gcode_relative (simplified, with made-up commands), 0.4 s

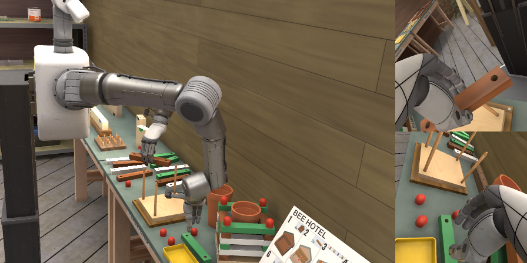R 446 -294 114, 0 0 -100, 42 91 0, 35, tips 14 25 134, 25 76 135, 6 76 135, -11 77 131. L 387 76 220, 1 0 -100, 66 75 0, 27, tips 15 -29 134, 25 -72 135, 6 -72 135, -11 -72 131. Camera -37 -1546 926, 34 88 -33, 94 -34 7

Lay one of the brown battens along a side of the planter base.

T1 G91 G1 X0.2 Y-0.3 Z-0.2 A0.0 B0.0 C0.0 S35.1
T2 G91 G1 X-5.1 Y-26.1 Z7.0 A0.0 B-0.1 C-16.1 S12.2
T2 M100 (thumb) -1.1 -0.6 0.0
